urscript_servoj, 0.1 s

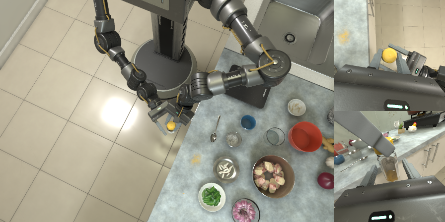R joints 41 -15 -71 59 2 -9 -145, 561 319 36, 50 85 -14, 86 -51 0, 70. L joints 101 56 -111 120 -54 -25 -46, 560 316 95, 53 -13 -84, -24 -97 0, 38. Torso joints 736. Camera 740 381 1101, -22 -11 -97, -42 91 0
servoj([0.7237, -0.2614, -1.2409, 1.0303, 0.0406, -0.1594, -2.5319]) # right
rq_move(94) # right
servoj([1.7612, 0.9715, -1.9340, 2.0875, -0.9363, -0.4335, -0.8061]) # left
rq_move(167) # left
set_torso([0.736])

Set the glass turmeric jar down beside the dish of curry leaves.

servoj([1.7690, 0.9901, -1.9279, 2.0655, -0.9342, -0.4060, -0.8400]) # left
rq_move(184) # left
